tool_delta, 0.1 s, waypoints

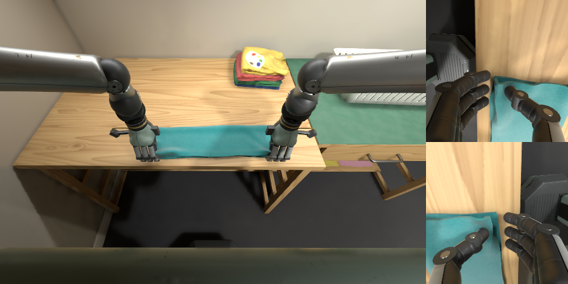R 218 565 347, -5 100 -6, -1 -6 -100, 22, tips 0 -21 144, 23 19 147, 0 19 146, -23 19 147. L -216 564 346, 4 100 -5, 0 5 100, 22, tips 0 20 145, 23 -18 147, 0 -19 147, -23 -19 147. Base. Head 0 55. Camera 596, 0 82 57, 100 0 0

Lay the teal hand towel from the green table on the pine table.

R505520501501499499501t500500500i500501500m500500500r500500500 L500480501500499500501t500500501i500500500m500500500r500500500 B500500500 E500499
